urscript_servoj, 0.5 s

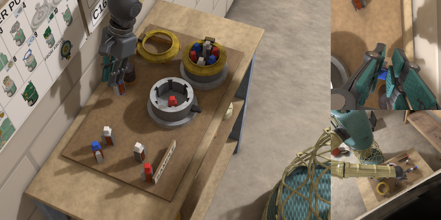R joints 127 25 43 101 -58 -40 -1, 802 -36 134, 21 27 -94, 81 -59 1, 13. Torso joints 556. Camera 489 718 1105, 13 -56 -82, -99 -15 -5
servoj([2.2217, 0.4349, 0.7533, 1.7569, -1.0044, -0.6964, -0.0256])
rq_move(225)
set_torso([0.556])

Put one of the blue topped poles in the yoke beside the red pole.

servoj([2.4148, 0.4010, 0.7099, 1.9457, -1.0041, -0.6467, 0.2423])
rq_move(238)
set_torso([0.557])
